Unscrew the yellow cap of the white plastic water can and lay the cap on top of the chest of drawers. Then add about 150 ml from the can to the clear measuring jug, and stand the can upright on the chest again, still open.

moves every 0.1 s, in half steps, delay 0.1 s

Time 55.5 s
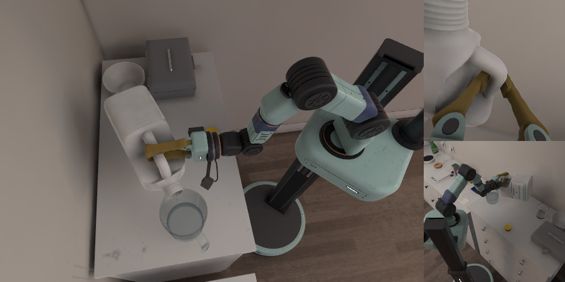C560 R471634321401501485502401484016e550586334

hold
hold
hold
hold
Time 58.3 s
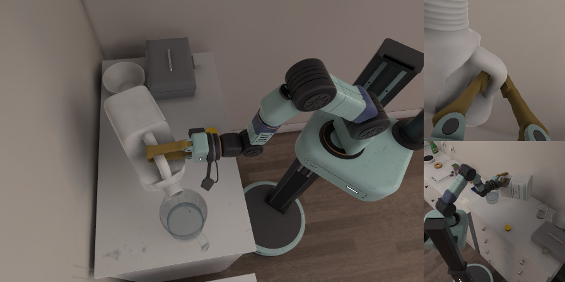C560 R472634321401500485503401483016e549587333

hold
hold
hold
hold
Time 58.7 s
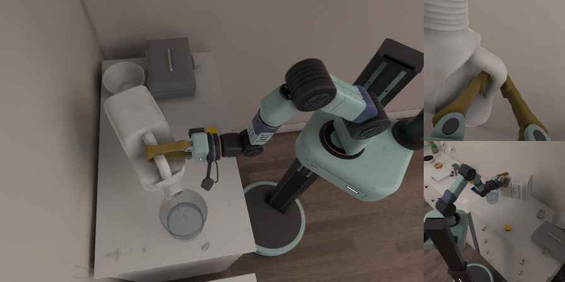C560 R472634321401500485503401483016e549587333

hold
hold
hold
hold
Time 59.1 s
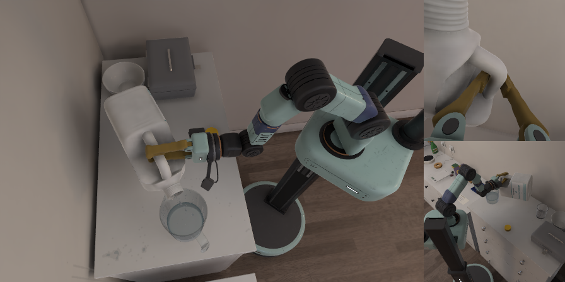C560 R472634321401500485503401483016e549587333

hold
hold
R506492500507500504500
R507492498509500505500
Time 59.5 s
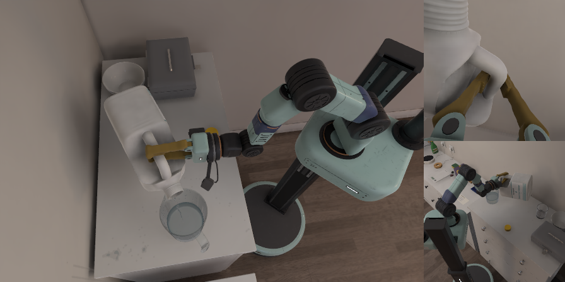C560 R472634321401500485503401483016e549587333

hold
hold
hold
hold
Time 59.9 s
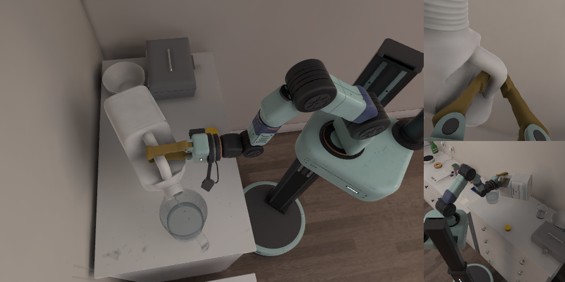C560 R472634320401499485503402482016e549587333

hold
hold
hold
hold
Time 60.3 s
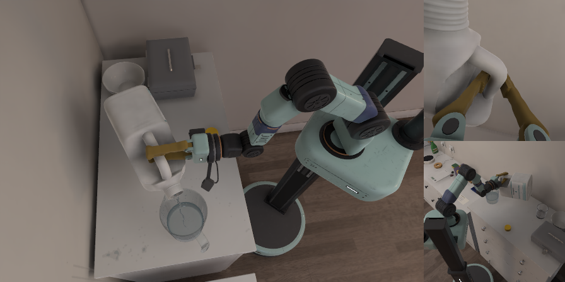C560 R472634321401499485503402482016e549587333

hold
hold
hold
hold
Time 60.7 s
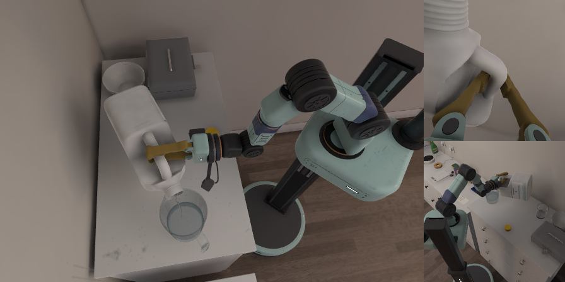C560 R472634321401499485503402482016e549587333

hold
hold
hold
hold
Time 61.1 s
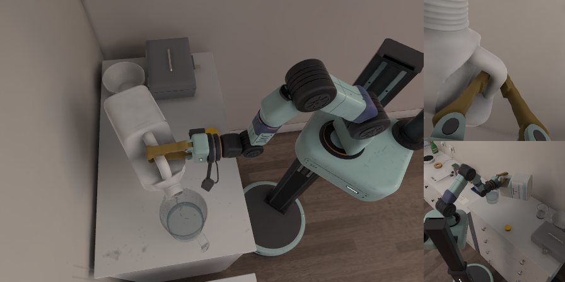C560 R472634321401499485503402482016e549587333

hold
hold
hold
hold
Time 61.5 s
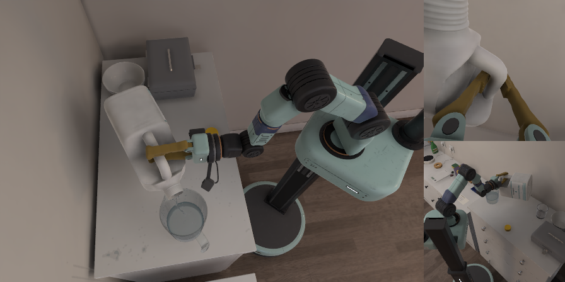C560 R472634320401499485503402482016e549587333

hold
hold
hold
hold
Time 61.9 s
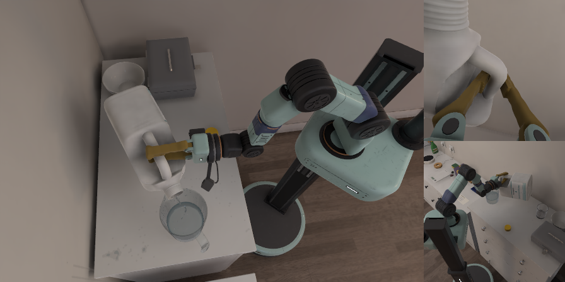C560 R472634321401499485503402482016e549587333

R506492500508500507500
R506492500510500507500
R506492502511500505500
hold
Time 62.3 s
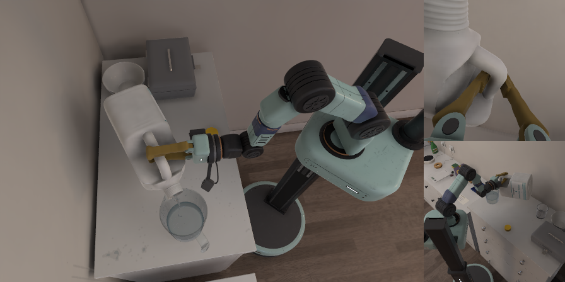C560 R472634320401498485505402479016e549587333

R504492501507500504500
hold
hold
R506492500507500504500
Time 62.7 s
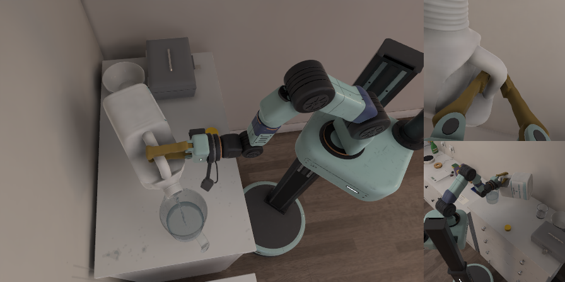C560 R472634321401498485506403478016e549587333

hold
hold
hold
hold
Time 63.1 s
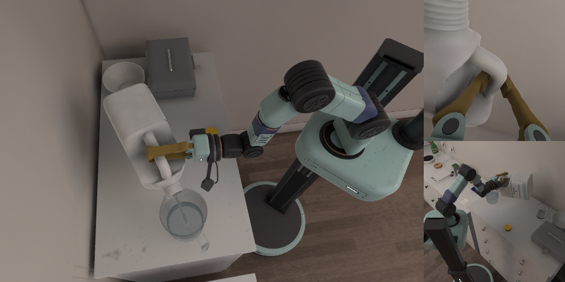C560 R472634321401498485506403477016e549587333

hold
hold
R498492514494500498500
R490490526482500490500
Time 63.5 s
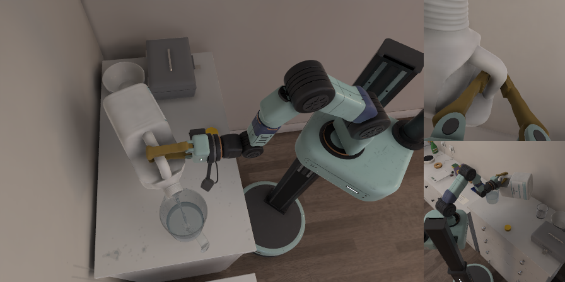C560 R472634321401498485505403478016e549587333

R485484535477502487500
R485474535479502487500
R491476524489500495500
R498482512498502501500
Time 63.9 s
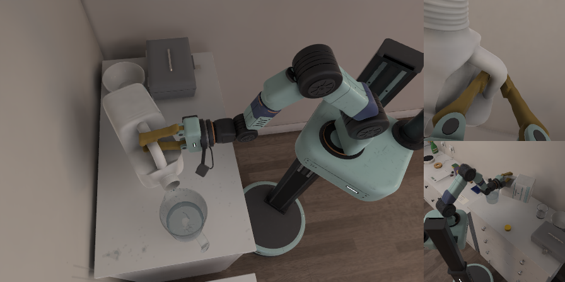C560 R468631328402508484492400499016e552583338

R503488503
hold
hold
hold
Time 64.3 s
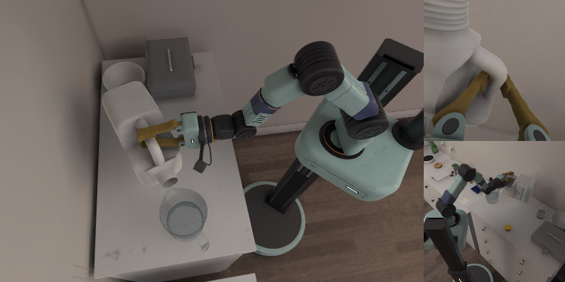C560 R467631328401508485492400501016e552582339

R506492502
hold
hold
hold
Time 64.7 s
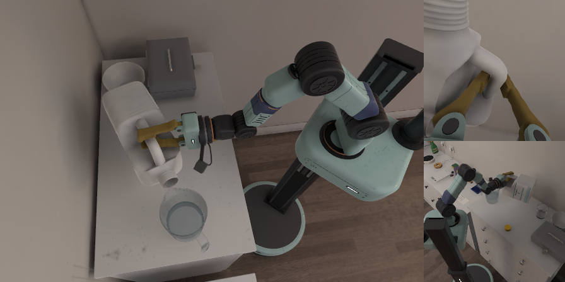C560 R467631328401508485492400501016e552582339

hold
hold
hold
hold
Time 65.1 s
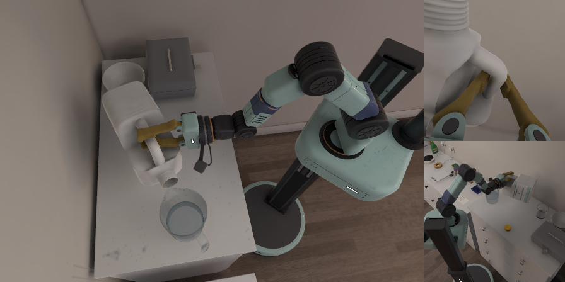C560 R467631328401508485492400501016e552582339

hold
hold
hold
hold
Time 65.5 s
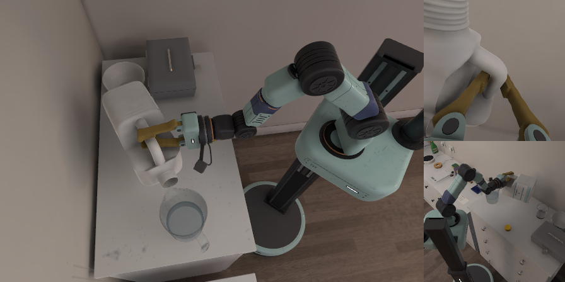C560 R467631328401507485492400501016e552582339

hold
hold
hold
hold
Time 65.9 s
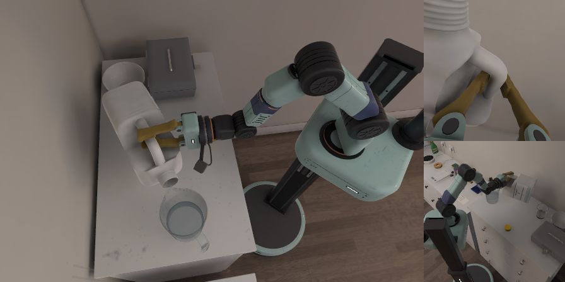C560 R467631328401508485492400501016e552582339

hold
hold
hold
hold
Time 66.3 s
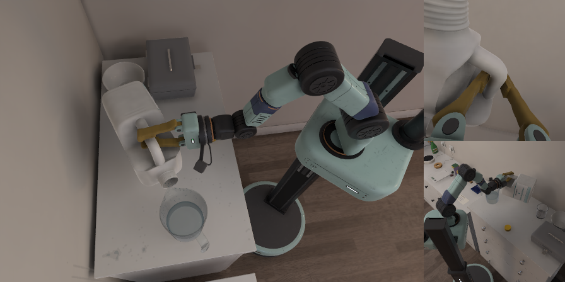C560 R467631328401508485492400501016e552582339

hold
hold
R506494500507500504500
R507496498509500505500
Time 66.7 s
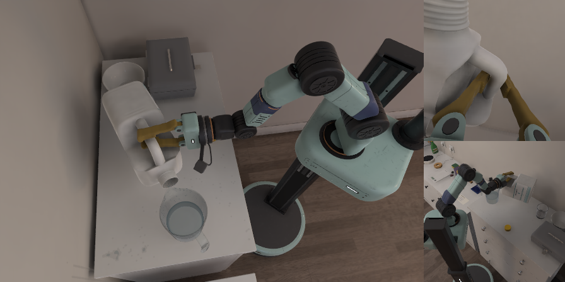C560 R467631328401507485492400501016e552582339

R510498495509500505500
R511498491510498507500
R512500489514498508500
R512502489516500509500
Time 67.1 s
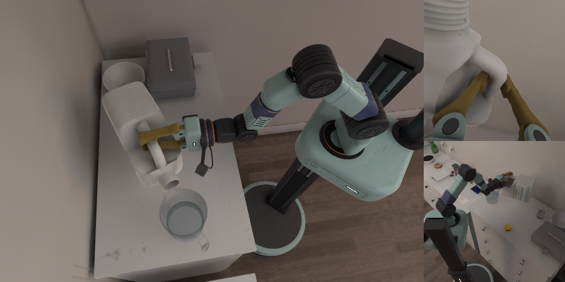C560 R468632327401505485495400496016e551583338

R514502488516500509500
R515502486516500509500
R515498486514500508500
R512494487514498510500
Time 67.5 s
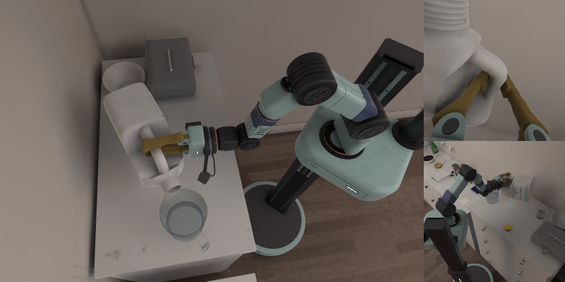C560 R470634324401502486500401487016e550586335

R512492489514498510500
R509492492512500508500
R508494494511500505500
R507494496509500505500
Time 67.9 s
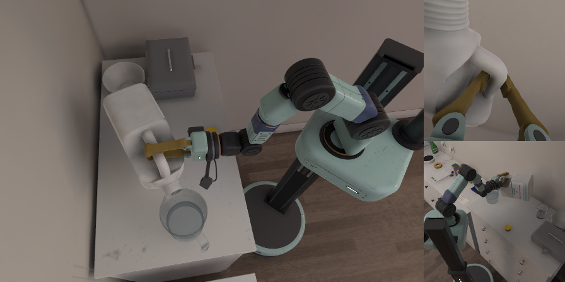C560 R471634322401499485504402481016e549587334

hold
hold
hold
hold
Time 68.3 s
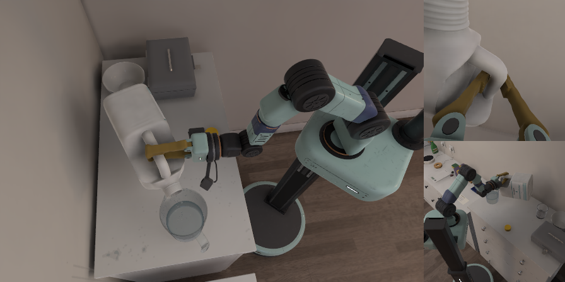C560 R471634321401498485504402480016e549587333

hold
hold
hold
hold
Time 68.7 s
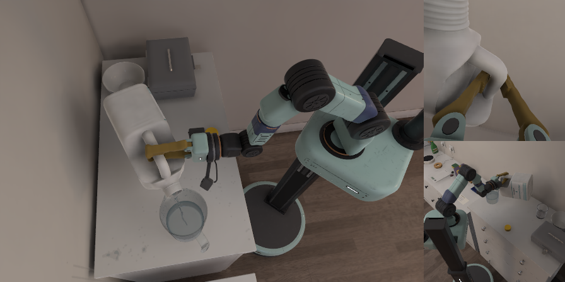C560 R471634321401499485504402480016e549587333

hold
hold
hold
R503492505501500502500
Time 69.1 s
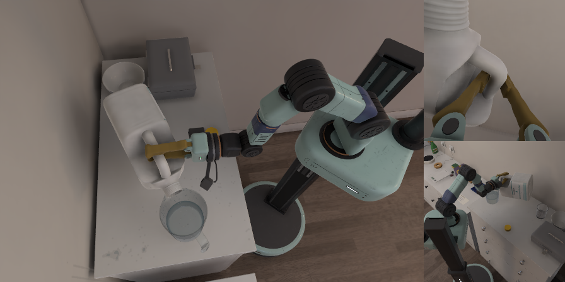C560 R471634321401499485504402480016e549587333

R498492512496500499500
R495490517491500495500
R494488521490500493500
R494482521489500495500
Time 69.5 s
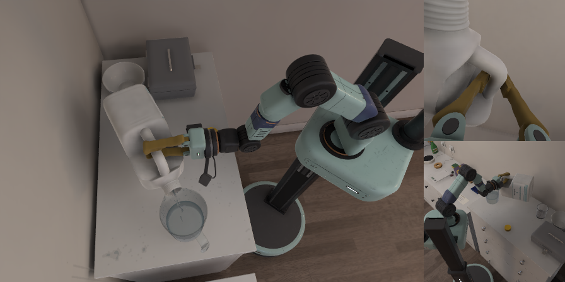C560 R470634324401502485499401489016e549586335

R494480521491502495500
R497480516495502496500
R499482510498500499500
R502486507499500502500
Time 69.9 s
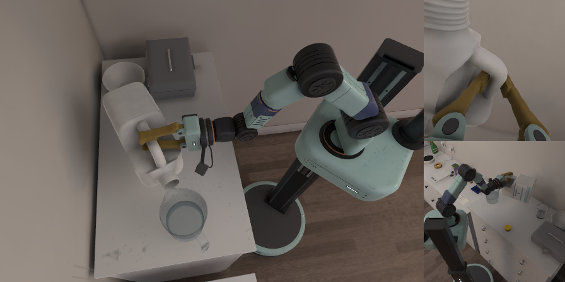C560 R468631328401508485493400499016e552583338

R503490505501500502500
R503492503
hold
hold
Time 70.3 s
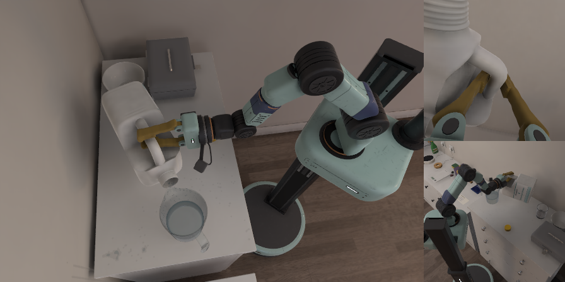C560 R467631328402508484492400501016e552582339

R506492500
hold
hold
R506494500
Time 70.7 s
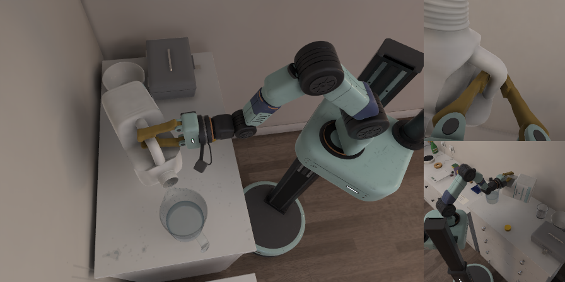C560 R467631328401508485492400501016e552582339

R507494498505500504500
R507494498509500505500
R510496495510500507500
R511498493510500507500
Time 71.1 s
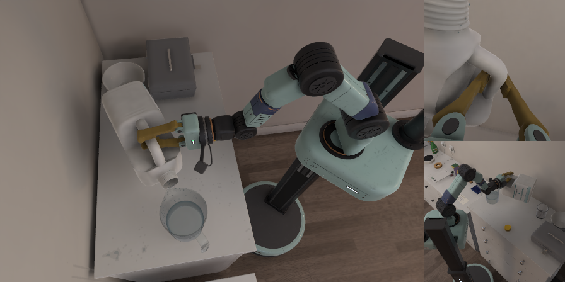C560 R467631328401507485493400499016e552583338

R512502489512500508500
R512502487516500509500
R515502486516500509500
R515502484516498509500
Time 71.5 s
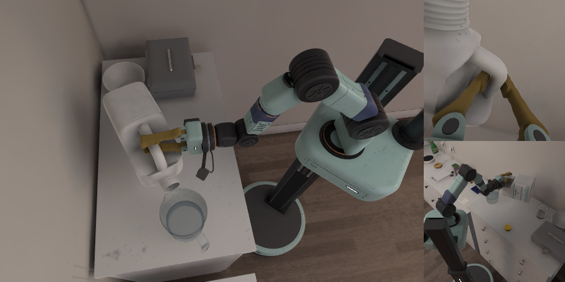C560 R469633326401504486498400491016e551585337

R514498488516498509500
R512494487516500509500
R512492489514500510500
R509494492512498510500
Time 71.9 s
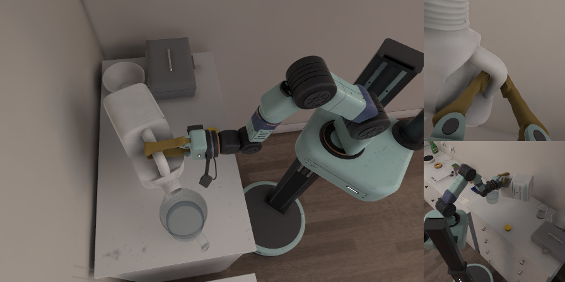C560 R471634322401500486502402483016e549586334

R507494496
R507492498507500504500
R507492498
R507494498507500504500
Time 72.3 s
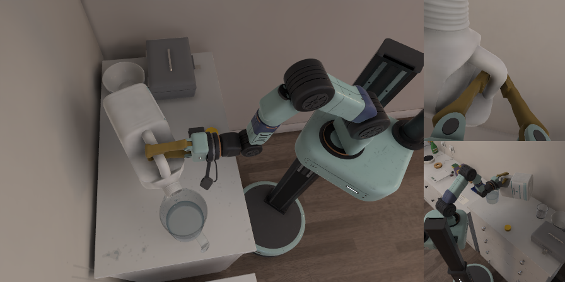C560 R471634321401498485505402480016e549587333

hold
hold
hold
hold
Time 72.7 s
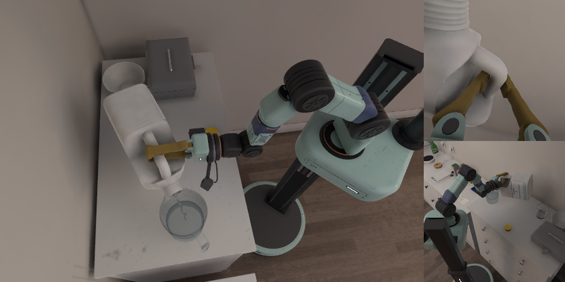C560 R471634321401498485505402479016e549587333

hold
hold
hold
hold
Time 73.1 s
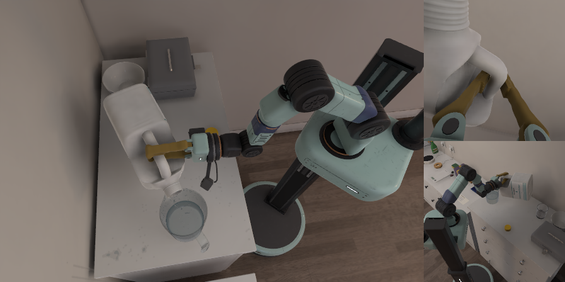C560 R471634321401498485505402479016e549587333

hold
hold
hold
R503492505502500501500
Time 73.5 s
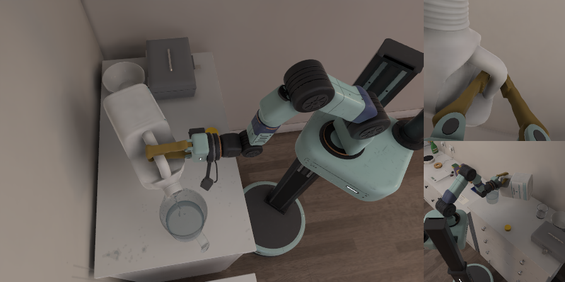C560 R471634321401498485505402479016e549587333

R499492510496500499500
R495490515493500496500
R494490521490500493500
R493484523487502494500
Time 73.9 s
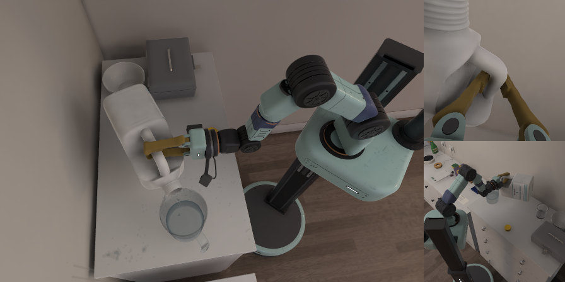C560 R470634323401502485500401487016e549586335

R493480523489502495500
R492474520489500495500
R492474520485500493500
R494476521482502490500
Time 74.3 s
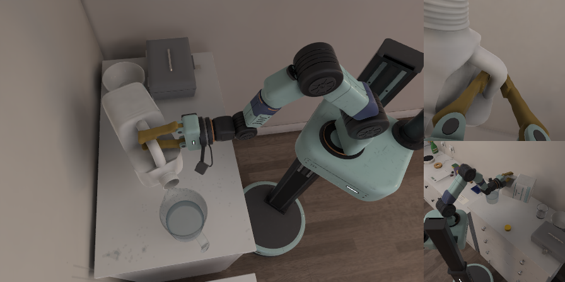C560 R467631328402508484492400502016e552583338

R494480525478502489500
R496486528476502491500
R495492530476502491500
R497496532476502489500
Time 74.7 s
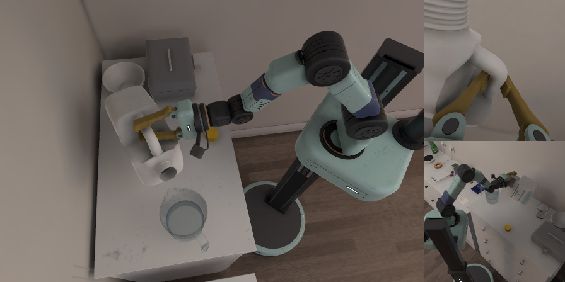C560 R465629333403516482480405523016e555580342

R498500533475502486500
R501500532474504488500
R501502530474504488500
R501506530474504488500
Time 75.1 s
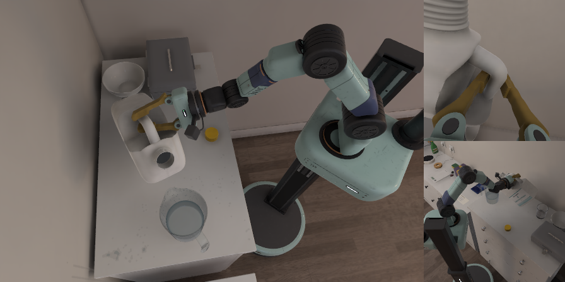C560 R463630340405523478469416545016e555580346

R502506528474504488500
R503506526474502488500
R503508524473502486500
R503508524471502485500
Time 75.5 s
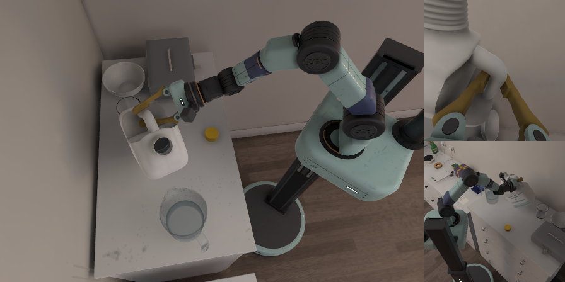C560 R463634345408530473460433562016e554581351

R506510523471502485500
R506512521471504485500
R504514520471504485500
R505516518471502485500
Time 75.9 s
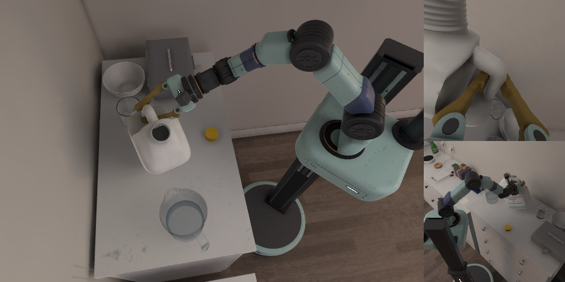C560 R463638350412535467453454576016e553584355

R507520517469502484500
R508524515468504482500
R508528515465504479500
R508532515465502479500
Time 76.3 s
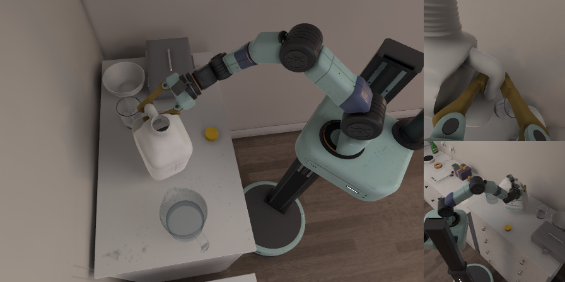C560 R463644353417537460450479584016e550590360

R509534511465500479500
R507534512470504481500
R505536512474504482500
R503532509479502485500
